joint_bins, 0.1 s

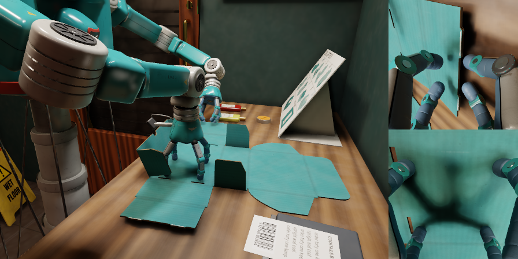R joints 62 24 -76 85 65 -80 28, 425 -67 14, 1 0 -100, 70 72 1, 102, tips 0 -58 123, 59 0 122, 0 58 123, -58 0 123. L joints 35 60 -54 88 108 -55 -33, 426 265 26, 0 -64 -76, -70 55 -46, 34, tips 0 24 123, 24 0 123, 0 -23 123, -24 0 123. Torso joints 480. Base. Camera 563 -654 340, -19 92 -35, 98 20 1

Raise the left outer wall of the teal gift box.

128 128 128 128 128 128 128 201 128 128 128 128 128 128 128 128 128 129 128 128 128 126 129 128 130 128 128 68 128 128 128 128 128 128 128 128 128 128 128 128 128 128 128 128
